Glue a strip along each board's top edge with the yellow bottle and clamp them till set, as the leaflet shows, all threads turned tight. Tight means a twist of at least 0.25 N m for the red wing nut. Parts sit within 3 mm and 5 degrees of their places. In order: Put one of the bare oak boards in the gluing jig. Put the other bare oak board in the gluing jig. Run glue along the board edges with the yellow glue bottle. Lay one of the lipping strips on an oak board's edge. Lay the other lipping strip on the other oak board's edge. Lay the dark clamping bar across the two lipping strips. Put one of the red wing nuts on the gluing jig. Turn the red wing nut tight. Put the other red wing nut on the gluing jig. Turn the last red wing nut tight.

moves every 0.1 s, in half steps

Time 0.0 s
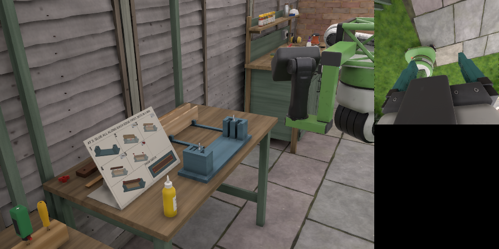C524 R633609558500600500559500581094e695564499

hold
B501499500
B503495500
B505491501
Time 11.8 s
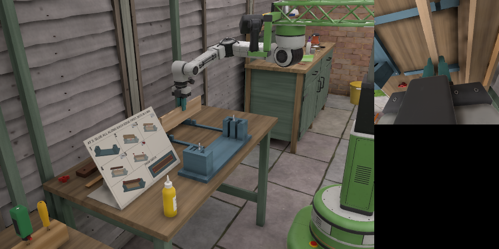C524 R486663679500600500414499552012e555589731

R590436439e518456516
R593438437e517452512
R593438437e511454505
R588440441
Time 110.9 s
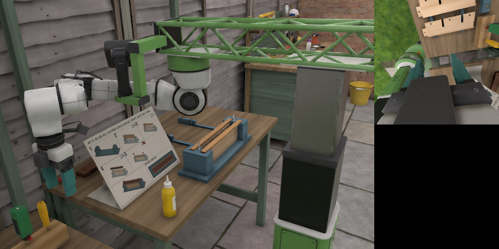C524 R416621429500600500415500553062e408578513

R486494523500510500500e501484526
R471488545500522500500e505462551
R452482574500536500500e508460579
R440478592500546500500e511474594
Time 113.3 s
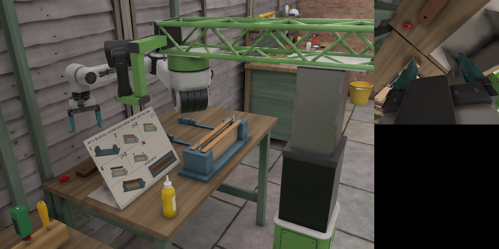C524 R392638566500600499592501540094e467580605

R520544621502552500500
R518544620502552500500
R518544620502552500500
R520546619500552500500
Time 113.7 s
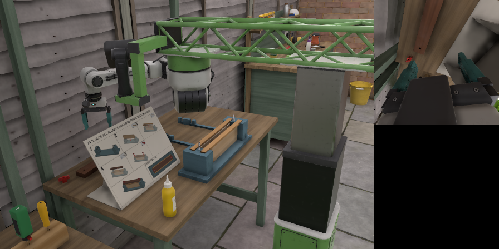C524 R396648591500600500600500503094e479587609

R520544619500552500500
R518544620502552500500
R518544618502550500500
R517542610502548500500
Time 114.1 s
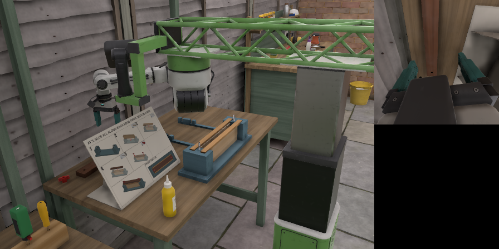C524 R400657616500600500594500466094e485594610

R513532590500538500500e502514500
R510522563502528500500
R505510533502514500500
hold
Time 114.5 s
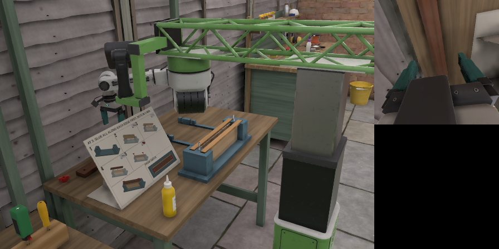C524 R402662628500600500587500450094e486596610

hold
hold
hold
hold
Re500486500
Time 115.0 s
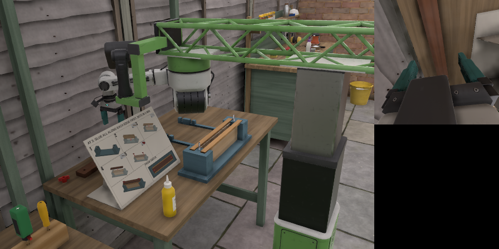C524 R402662628500600500587500450094e486596610

Re496458502
Re492442499
R500500500e488438497
Re484436494
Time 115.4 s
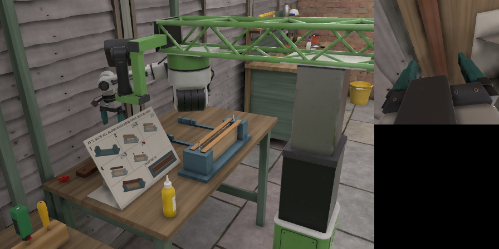C524 R402661628500600500587500450094e484586610

Re485438490
Re485446490
hold
hold
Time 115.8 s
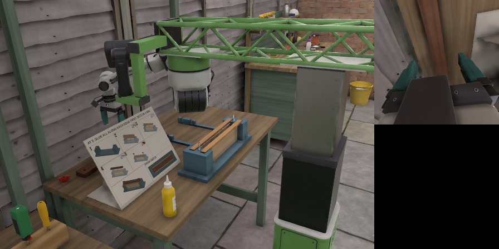C524 R402662628500600500587500450094e481576609

hold
R497520492500500500484
R492546481
R485572472e476540500
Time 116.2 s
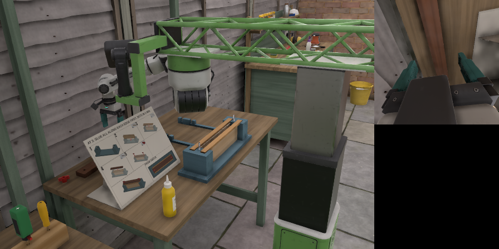C524 R401665627500600500587500450094e480579609

R481586468500498502500e474544497
R481594468
R483594472
R488586481
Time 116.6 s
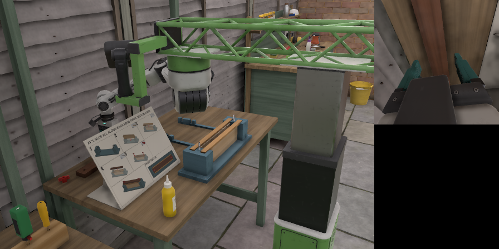C524 R397685620500600500587500451078e474590608

R495574489e483544492
R498556496
R498540498
R502524500
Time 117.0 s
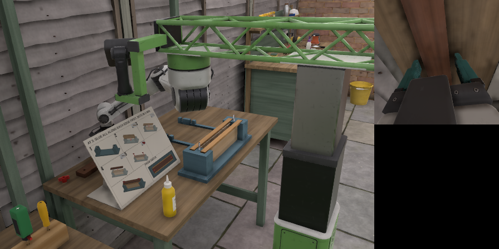C524 R396698618500600500587500451078e471599606

hold
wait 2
R500498500500500500460
R500498500500500500460
R500498500500500500460
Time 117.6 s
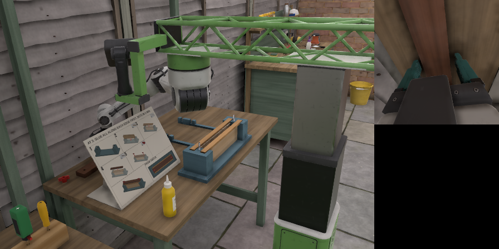C524 R396699618500600500587500451078e471599606

hold
R500500500500500500460
R500500500500500500460
R500500500500500500490
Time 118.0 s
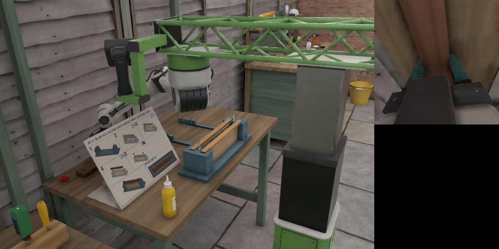C524 R396699618500600500587500451056e471599606

R500500500500500500490
R502486500500500500490
R502464498
R510432499e523450510
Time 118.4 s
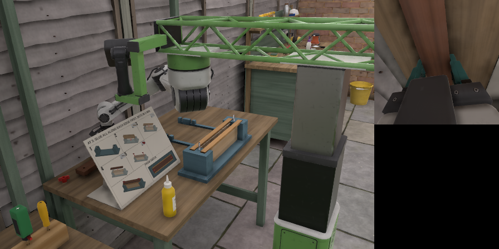C524 R396695618499600500587500451056e472597607

R526406499
R541392496e555418514
R551390493e559416510
R557394492498502498500e566420505
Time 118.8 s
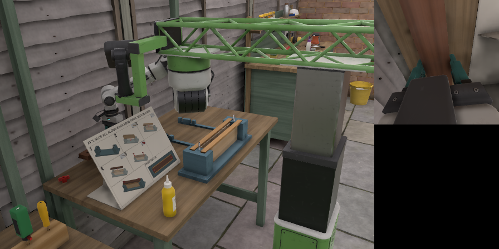C524 R405673617499600500587501451056e483582610

R559394494e568422499
R561394492e569422493
R559392492500500500500e568422487
R559394492500502500500e574444487
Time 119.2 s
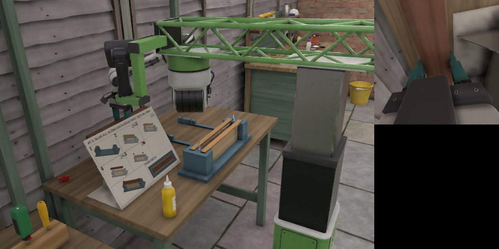C524 R416654616499600500587500450056e497565608

R559396494e578464488
R561396494e579482490
R563396492e579494490
R573406491e580498486
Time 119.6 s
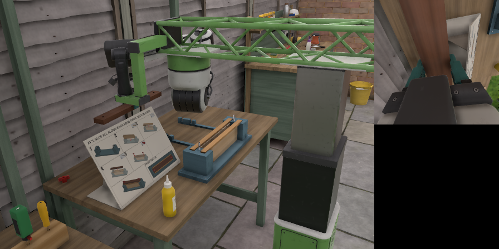C524 R431630614499600500586501450056e514561606

R586418489e587488477
R598442488498502500500e599506474
R608470487e606522470
R612506487500502498500e606524463
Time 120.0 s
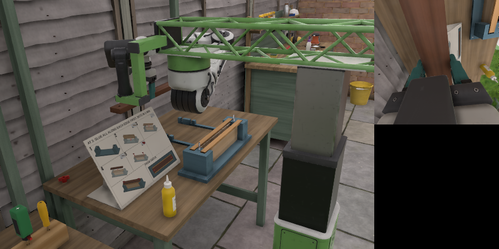C524 R449621612499600500586500449056e535562600

R610532487500502498500e603524456
R604554486e595536455
R598564488e587544455
R592570487500502500500e583548450
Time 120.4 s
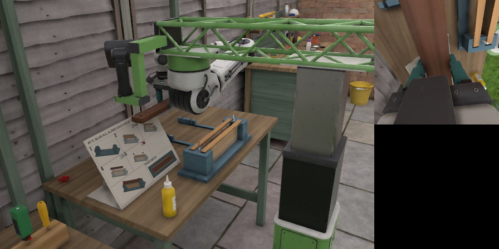C524 R471631609500600500586500448056e555569591

R590570487e578546446
R577560490e566538448
R559544492
R537528494
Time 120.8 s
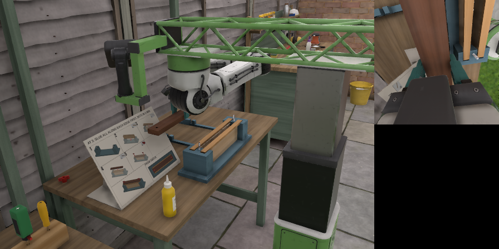C524 R488645606500600500585500448056e569578580

R516510498
hold
hold
hold
R524500504
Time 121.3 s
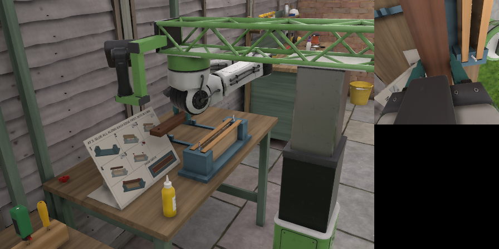C524 R489646606500600500585500448056e570579579

R553504511
R585508517
R602510520
R614510524e548504420
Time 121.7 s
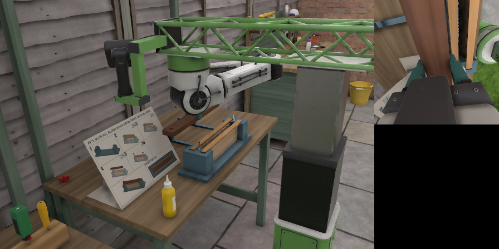C524 R501647609500600500585500448056e579581567

R616512524e540504426
R610524521e533514433
R595538518e523520448
R559548512500500498500
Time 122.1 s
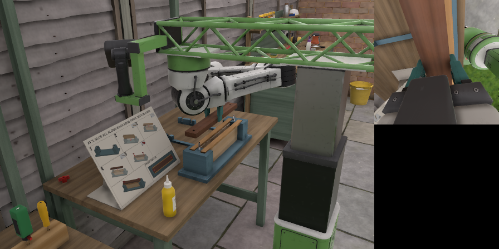C524 R527653614499600500585500448056e587584552

R525546507
R504530500
hold
hold
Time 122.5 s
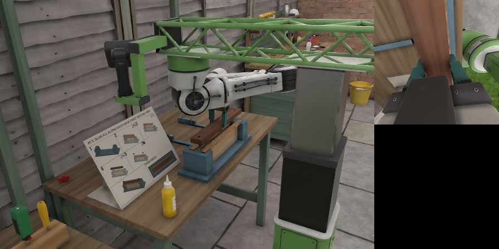C524 R531660615501600500585499448056e587588551

hold
R500498500
R500502500
R500506500
R498508500500500502500
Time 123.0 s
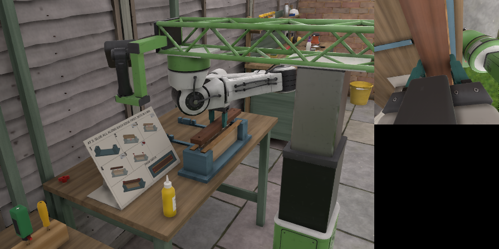C524 R531661615500600500585499448056e587589552

R498508500
R500510500
R500508500
R500504500
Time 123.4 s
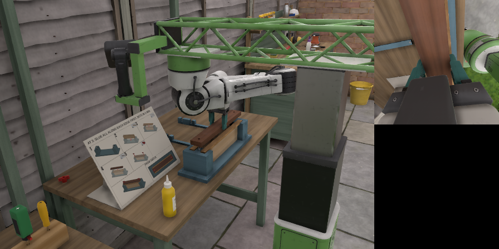C524 R530663615500600500585500448056e587590552

hold
hold
hold
R500508500
R500518500
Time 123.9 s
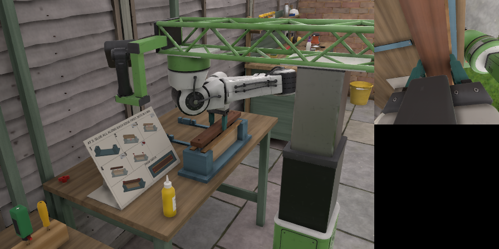C524 R530664615500600500585500448056e587591552

R500522500
R500518500
R500516500
R500512500
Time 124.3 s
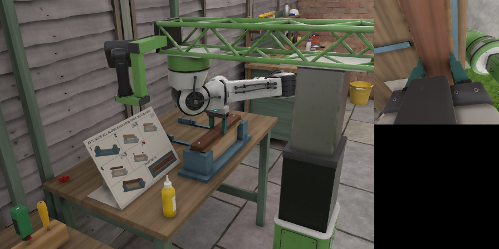C524 R530669615500600500585500448056e587594552

hold
hold
R500502498498500500518
hold
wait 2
